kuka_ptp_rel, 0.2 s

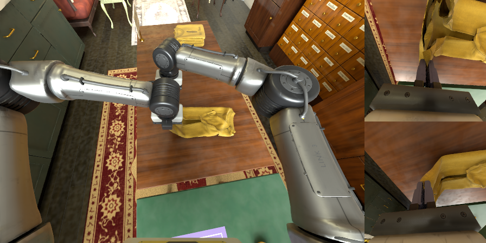R joints 95 6 -94 73 101 -87 -115, 559 51 139, -8 5 -100, 2 -100 -5, 3. L joints 106 24 -105 118 95 -80 93, 423 50 139, 8 5 -100, 1 -100 -5, 4. Torso joints 217. Base. Head 0 64. Camera 222 -1 560, 44 0 -90, 0 -100 0

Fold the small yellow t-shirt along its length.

R: PTP_REL {A1 0.08, A2 0.40, A3 -0.03, A4 0.30, A5 -0.02, A6 -0.12, A7 -0.09}
R: GRIP(0.0)
L: PTP_REL {A1 -0.07, A2 -0.45, A3 0.13, A4 -0.39, A5 0.04, A6 0.07, A7 0.08}
L: GRIP(0.0)
